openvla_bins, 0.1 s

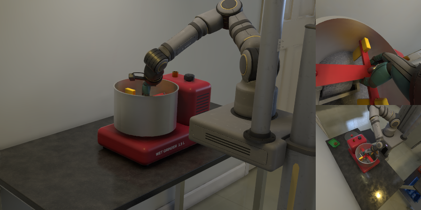R -43 -5 1690, -8 94 32, -9 -33 94, 32, tips 12 19 104, 19 63 106, 5 64 104. Base. Camera 731, 4 -94 -33

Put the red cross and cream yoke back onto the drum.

128 127 128 128 126 128 61 127 119 130 128 134 129 128 131 129 128 128 128
